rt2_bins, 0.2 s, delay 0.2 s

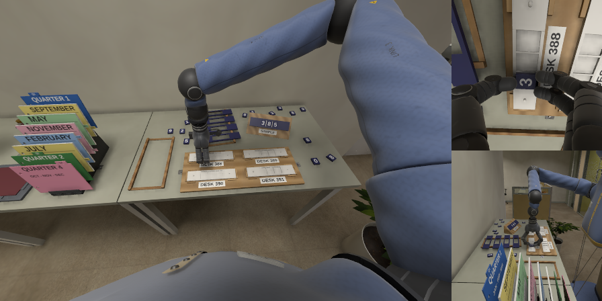R 587 108 29, 0 1 -100, -100 -8 0, 29, tips 0 -28 159, 15 23 161, -15 23 160. Base. Head 1 50. Camera 134 -2 606, 64 1 -76, 1 -100 0

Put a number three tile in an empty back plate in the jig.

0 128 128 127 128 128 128 231 128 128 128 128 128 128 128 128 128 128 128 128 128 128
